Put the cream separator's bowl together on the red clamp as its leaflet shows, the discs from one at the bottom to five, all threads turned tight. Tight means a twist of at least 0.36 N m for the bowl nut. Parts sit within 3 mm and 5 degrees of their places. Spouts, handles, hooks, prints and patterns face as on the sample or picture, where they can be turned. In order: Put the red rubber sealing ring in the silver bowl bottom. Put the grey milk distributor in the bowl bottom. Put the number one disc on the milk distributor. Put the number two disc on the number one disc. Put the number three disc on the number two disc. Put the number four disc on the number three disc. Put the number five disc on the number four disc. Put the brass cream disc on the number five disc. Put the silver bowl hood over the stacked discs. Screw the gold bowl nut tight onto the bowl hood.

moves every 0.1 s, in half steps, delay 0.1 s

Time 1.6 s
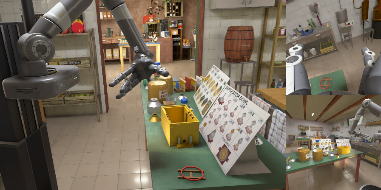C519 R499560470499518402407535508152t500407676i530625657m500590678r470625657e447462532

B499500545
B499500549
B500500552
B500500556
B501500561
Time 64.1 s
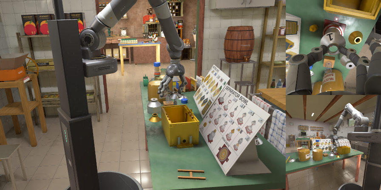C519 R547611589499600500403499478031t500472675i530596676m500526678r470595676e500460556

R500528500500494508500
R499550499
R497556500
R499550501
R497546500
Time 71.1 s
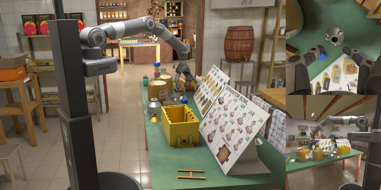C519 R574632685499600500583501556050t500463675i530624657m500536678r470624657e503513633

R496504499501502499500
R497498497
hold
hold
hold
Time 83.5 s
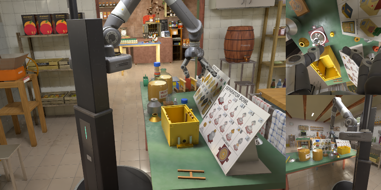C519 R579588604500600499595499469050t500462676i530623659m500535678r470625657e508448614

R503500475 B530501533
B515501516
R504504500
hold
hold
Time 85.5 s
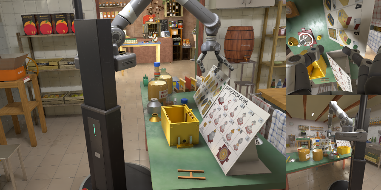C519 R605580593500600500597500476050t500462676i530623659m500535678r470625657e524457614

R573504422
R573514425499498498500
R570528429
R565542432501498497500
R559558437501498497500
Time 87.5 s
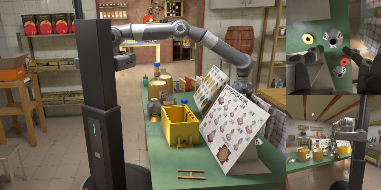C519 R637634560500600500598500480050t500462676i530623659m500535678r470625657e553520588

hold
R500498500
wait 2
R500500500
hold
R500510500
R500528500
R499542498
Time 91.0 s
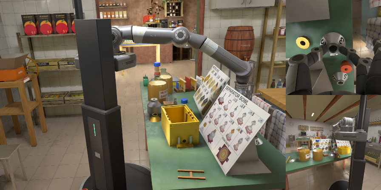C519 R637640560500600500598500480031t500471675i530604672m500526678r470602673e553523587

R497394502
R492394502498496501500i500497501r500497501
R482394505499492503500i500497501r500498501
R472398511501490502500
R458404515501488502500i500497501
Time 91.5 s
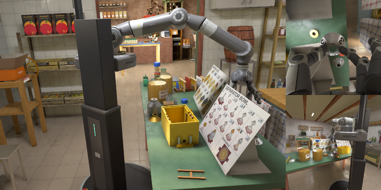C519 R634612561501600500599499484031t500471675i530597675m500526678r470595676e549496591

R446410519499488503500
R437418522499486503500
R427426525501484502500
R418440525501484502500
R411452529499482503500e439418527
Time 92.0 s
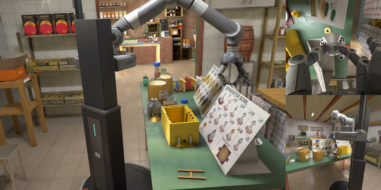C519 R617589566501600500600499498031t500471675i530595676m500526678r470595676e535467597

R406464532499482503500
R402476534499482503500
R399490533499482503500
R399502533500482504500
R399512533502482503500
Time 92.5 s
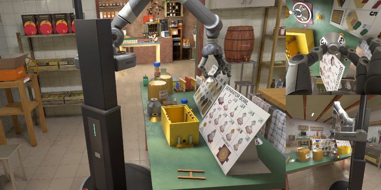C519 R590582575501600500599499515031t500471675i530595676m500526678r470595676e517449602

R401522532501482502500
R405532530499484503500
R409542530499484503500
R415552529501482502500
R419558527501482502500
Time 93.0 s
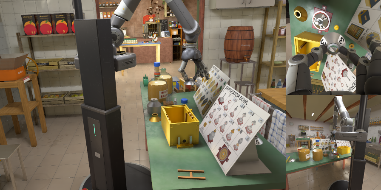C519 R566589583500600500596500530031t500471675i530595676m500526678r470595676e508443603

R429568524500484500500
R440574520500484500500
R459566514501488502500
R479550507500492500500
R492526502500496500500
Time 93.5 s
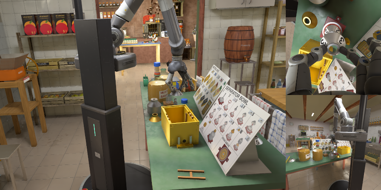C519 R548609589500600500590500544031t500471675i530595676m500525678r470595676e516448600

hold
hold
hold
hold
R499502498503506498500
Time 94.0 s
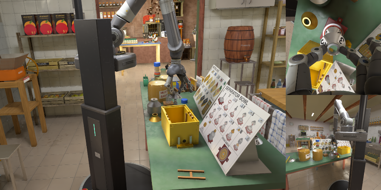C519 R547611589500600500589500545031t500471675i530595676m500525678r470595676e516449599

R498506497508510498500
R498518497508508498500
R500532500503504498500
R501548502
R500556500500502500500
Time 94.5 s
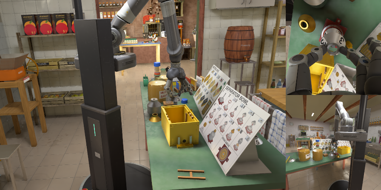C519 R547617589501600504592497540031t500471675i530595676m500525678r470595676e519451592

R500546500
R500532500
R498536501
R498546501
R502540499
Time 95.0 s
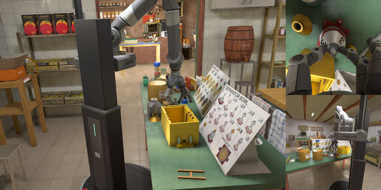C519 R547631589501600504592497539031t500471675i530595676m500525678r470595676e531464586

R502524499
R498510501
hold
hold
hold
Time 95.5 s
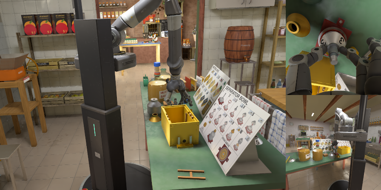C519 R547634589502600504592497539031t500471675i530595676m500525678r470595676e533467585

Rt500503499m500495499
Rt500501500m500499500
Rt500498500m500502500
Rt500497500m500503500
Rt500496500m500504500
Rt500493500i500509496m500507500r500509496
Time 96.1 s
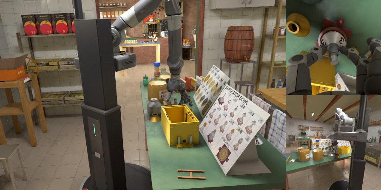C519 R547634589502600504592497539036t500469676i530595676m500528678r470595676e533467585

Ri500517491m500507500r500519490
Ri500517490r500519489
Ri500516489r500515490
Ri500514489r500510492
R500488500t500499500i500511492r500509492
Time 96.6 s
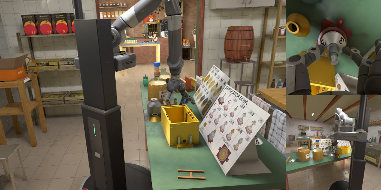C519 R547634589502600504592497539049t500463676i530615664m500535678r470616664e533467585

R499468498i500507495
R499444503500494500500r500505496
R498422513500484500500
R499410523500474500500
R500412537498466501500
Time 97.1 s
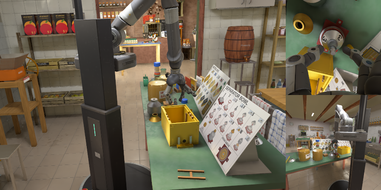C519 R547622590502600504589496545050t500462676i530624657m500536678r470625657e525457589

R501420547499464503500
R501428555499464503500
R501434559500462500500
R500440562500462500500
R500446566499464503500
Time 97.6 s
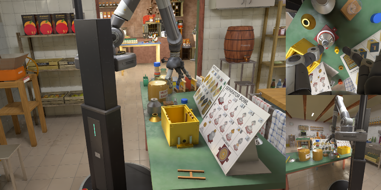C519 R547600603501600504569497572050t500462676i530624657m500536678r470625657e506441601

R501450571499464503500
R502454572500464500500
R500456573500464500500
R498460574500464500500
R500466578500462500500
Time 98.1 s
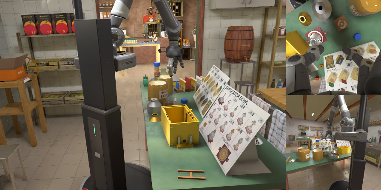C519 R547586623499600503540498592050t500462676i530624657m500536678r470625657e494436608

R503470579501464502500
R501472580501464502500
R500476582500464500500
R499478583500464500500
R500482585502464499500
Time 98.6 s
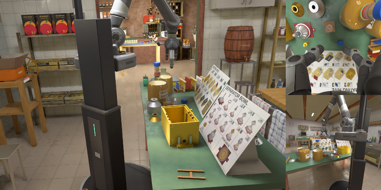C519 R547578645498600502505498600050t500462676i530624657m500536678r470625657e490435613

R501486584502464499500
R500490582500464500500
R500492585500464500500
R500496587502464499500
R501500584502464499500
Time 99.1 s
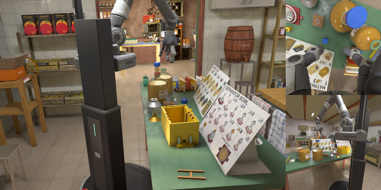C519 R547574671498600501466499594050t500462676i530624657m500536678r470625657e496439622

R500502585500462500500
R500506585500462500500
R500510585502464499500i500500499
R500514582502464499500
R500516582502464499500i500501499
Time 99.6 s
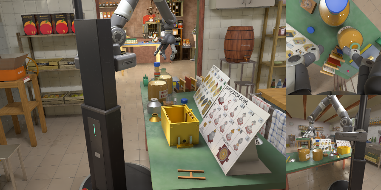C519 R547575693498600500438499578050t500462676i530624658m500536678r470625657e502445630

R500520582502464499500
R499526583502464499500
R499528581502464499500
R500532578502464499500
R499536576502464499500
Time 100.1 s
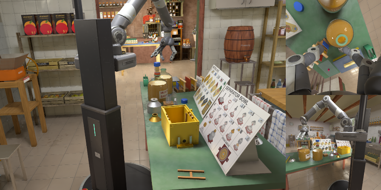C519 R547582718498600499412499548050t500462676i530625657m500536678r470625657e512460647

R498542574502464499500
R500546573503464496500
R501550571503464496500
R500554569502464499500
R500562566502464499500
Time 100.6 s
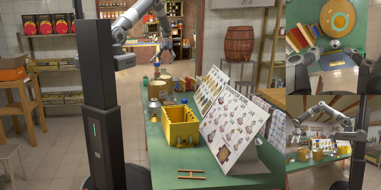C519 R547594736499600499402499518050t500462676i530625657m500536678r470625657e516474658

R501568564502464499500
R501574559502462499500
R500582553503464498500
R499590547503466498500
R501594538502466499500
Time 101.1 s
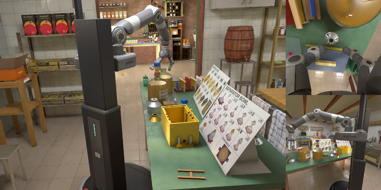C519 R547613754499600499402499483050t500462676i530625657m500536678r470625657e517498672

R500586528502472499500
R502570515503482498500
R501542506503492498500
R501516502
hold
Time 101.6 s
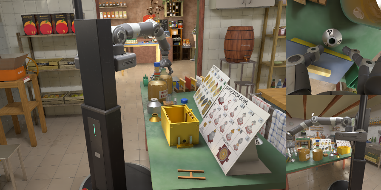C519 R547634760500600500408499462050t500462676i530625657m500536678r470625657e515519678

hold
hold
R503518501
R504536500
R503546501
